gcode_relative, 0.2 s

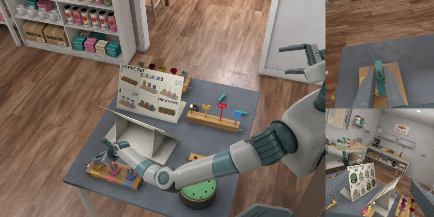R 440 -243 513, 53 84 -8, 84 -51 18, 128. L 741 729 96, 57 42 -71, 60 -80 0, 18. Base. Camera -363 887 1634, 59 -31 -75, -53 -84 -6

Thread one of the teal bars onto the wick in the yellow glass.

T2 G91 G1 X0.2 Y-0.3 Z0.4 A0.0 B0.0 C0.0 S33.7
